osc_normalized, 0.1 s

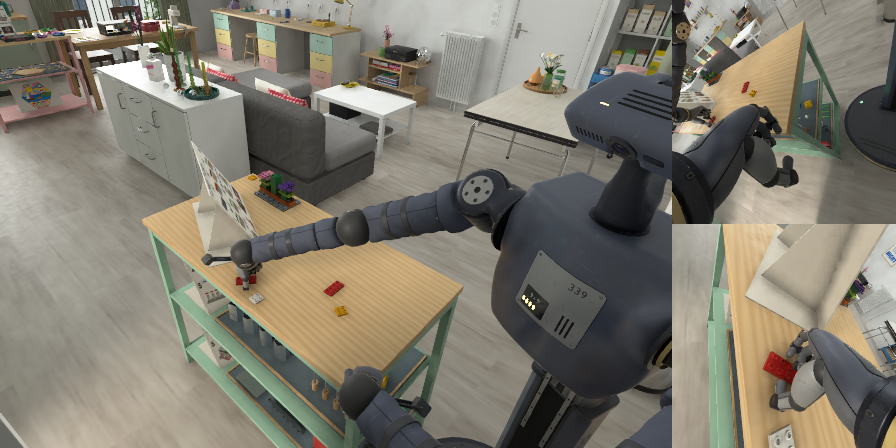R 480 -705 0, 0 0 -100, -27 -96 0, 25, tips 16 19 106, 16 74 108, 7 44 74, -10 40 66, -22 39 59. L 368 -130 88, 0 0 -100, 59 81 0, 24, tips 17 -19 107, 16 -74 108, 6 -43 74, -10 -40 66, -21 -39 59. Base. Camera 658 269 893, -37 -73 -57, -90 43 3

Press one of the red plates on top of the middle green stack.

[0.001, -0.001, -0.002, 0.000, 0.000, 0.000, 0.48, 0.000, 0.000, 0.000, 0.000, 0.000, 0.000, 0.000, 0.000, 0.000, 0.000, 0.000, 0.000, 0.000, 0.000, 0.000, 0.000, 0.000, 0.000, 0.000, 0.000, 0.000, 0.48, 0.000, 0.000, 0.000, 0.000, 0.000, 0.000, 0.000, 0.000, 0.000, 0.000, 0.000, 0.000, 0.000, 0.000, 0.000, 0.000, 0.000, 0.000]
